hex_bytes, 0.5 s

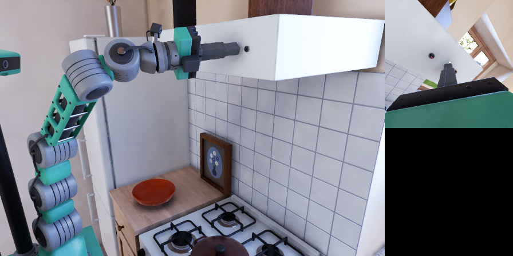R 98 10 641, 95 -7 29, 11 -81 -57, 0. Camera 1724, -1 31 95, 100 3 0

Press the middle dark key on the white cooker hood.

79584358480A8077FBA2E
